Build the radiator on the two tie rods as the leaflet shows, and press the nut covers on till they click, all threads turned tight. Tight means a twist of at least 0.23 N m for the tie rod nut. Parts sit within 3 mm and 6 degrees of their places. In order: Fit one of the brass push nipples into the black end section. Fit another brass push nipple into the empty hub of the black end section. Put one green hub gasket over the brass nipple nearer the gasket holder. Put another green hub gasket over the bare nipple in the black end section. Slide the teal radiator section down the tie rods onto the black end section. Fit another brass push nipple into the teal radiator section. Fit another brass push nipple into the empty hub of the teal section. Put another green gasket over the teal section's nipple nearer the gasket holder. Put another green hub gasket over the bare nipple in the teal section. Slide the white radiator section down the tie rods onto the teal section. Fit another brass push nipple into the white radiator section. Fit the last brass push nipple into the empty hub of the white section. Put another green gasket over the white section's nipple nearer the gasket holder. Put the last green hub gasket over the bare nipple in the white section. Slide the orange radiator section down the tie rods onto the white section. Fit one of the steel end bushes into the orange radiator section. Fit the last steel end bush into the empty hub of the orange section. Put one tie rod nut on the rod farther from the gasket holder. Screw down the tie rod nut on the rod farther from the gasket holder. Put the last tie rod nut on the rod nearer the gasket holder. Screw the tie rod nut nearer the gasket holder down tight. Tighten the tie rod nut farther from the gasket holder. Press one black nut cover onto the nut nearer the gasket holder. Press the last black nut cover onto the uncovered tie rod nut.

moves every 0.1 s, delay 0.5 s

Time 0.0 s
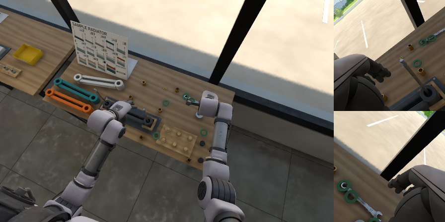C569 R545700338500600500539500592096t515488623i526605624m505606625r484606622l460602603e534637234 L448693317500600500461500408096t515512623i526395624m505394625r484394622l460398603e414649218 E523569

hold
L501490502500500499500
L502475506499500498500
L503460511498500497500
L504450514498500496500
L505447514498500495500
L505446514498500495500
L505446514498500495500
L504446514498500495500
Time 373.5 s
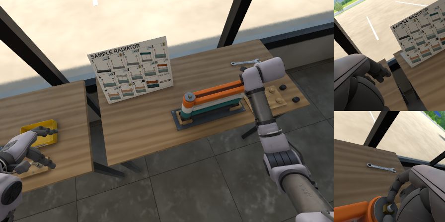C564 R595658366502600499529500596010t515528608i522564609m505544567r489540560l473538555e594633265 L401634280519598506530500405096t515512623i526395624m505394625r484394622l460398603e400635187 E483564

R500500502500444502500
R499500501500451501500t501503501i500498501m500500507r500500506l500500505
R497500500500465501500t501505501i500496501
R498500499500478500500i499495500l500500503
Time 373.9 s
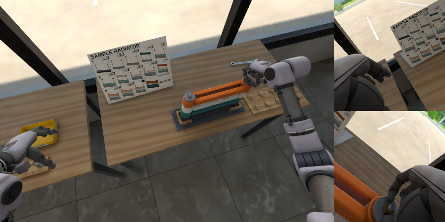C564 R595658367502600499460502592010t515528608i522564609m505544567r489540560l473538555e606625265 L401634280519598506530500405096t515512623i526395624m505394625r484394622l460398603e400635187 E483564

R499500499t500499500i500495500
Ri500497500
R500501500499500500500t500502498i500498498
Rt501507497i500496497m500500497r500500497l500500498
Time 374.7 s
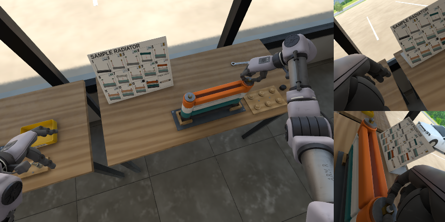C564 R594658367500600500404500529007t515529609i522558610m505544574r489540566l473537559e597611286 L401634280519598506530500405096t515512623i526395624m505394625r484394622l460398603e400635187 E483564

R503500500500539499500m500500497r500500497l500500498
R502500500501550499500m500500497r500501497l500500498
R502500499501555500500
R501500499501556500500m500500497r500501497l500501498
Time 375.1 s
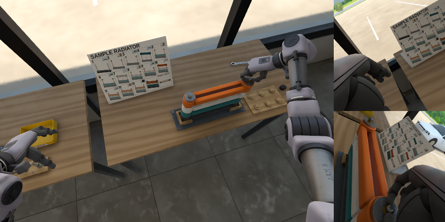C564 R594658367500600499405500532005t515532608i522558609m505544571r489540562l473537557e597610286 L401634280519598506530500405096t515512623i526395624m505394625r484394622l460398603e400635187 E483564

R501500499501557500500
R501500499501558500500
R501500499501557499500m500501498r500501499l500501499
R500500498500558499500
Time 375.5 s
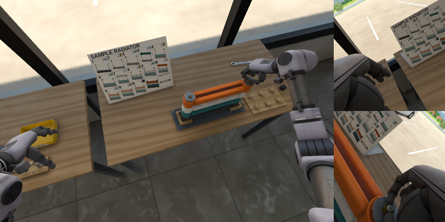C564 R595658367501600499446501584004t515532608i522558609m505544566r488541558l473537554e607621268 L401634280519598506530500405096t515512623i526395624m505394625r484394622l460398603e400635187 E483564

R500500498500557499500
R500500498499558499500t503508497l500501499
R499500499499556499500
R498500499499556499500
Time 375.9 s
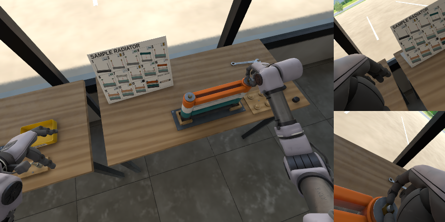C564 R595658367499600500514500599004t514532608i522558609m505544564r488542556l473538553e602629264 L401634280519598506530500405096t515512623i526395624m505394625r484394622l460398603e400635187 E483564

R498500499499556499500
R498499500499556499500
R498499500499553499500
R498500500499547500500t502506498i499495497
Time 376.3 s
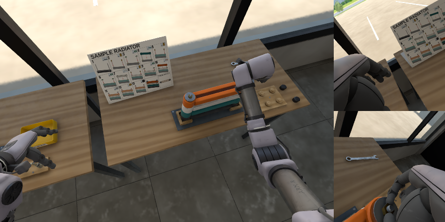C564 R595658366499600500582501558005t515531608i522558609m505545563r488543556l472540551e581634271 L401634280519598506530500405096t515512623i526395624m505394625r484394622l460398603e400635187 E483564

R498499500499536500500t501502499i500498499
R498499500499525500500t501499500i500501500
R499499500499512500500t501499500
Rt501499500i500501500
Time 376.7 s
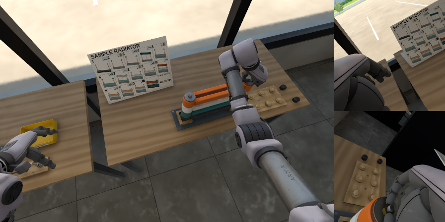C564 R595658365500600501599500483005t514531608i522558609m505545563r488543556l472540551e566624286 L401634280519598506530500405096t515512623i526395624m505394625r484394622l460398603e400635187 E483564

Rt500499500
R500500499500500500500t500496500i500503500
Ri500504500
Rt500498500m500500501r500500501l500500501
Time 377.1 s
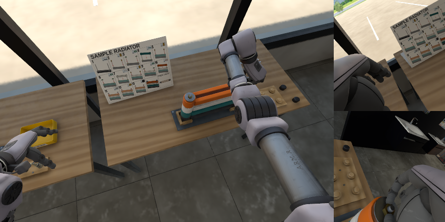C564 R594658365500600500581500441007t514530608i522559610m505545563r488543556l472540551e560605299 L401634280519598506530500405096t515512623i526395624m505394625r484394622l460398603e400635187 E483564

R500500501500498500500t501501500i500502500m500499505r500499505l500499504
R500500501500492500500m500500506r500497506l501498505
R500500500500482500500m500500506r500498507l501498506
R501501499500468500500m500500506r500499505
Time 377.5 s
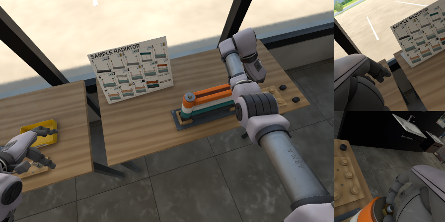C564 R594658365500600500580500440011t514528608i522562610m505545563r488543556l472540551e560603300 L401634280519598506530500405096t515512623i526395624m505394625r484394622l460398603e400635187 E483564

R501500499500457500500m500499505r500500504l500500503
R502500499500451500500
R502500500500448500500
R502500501500446500500
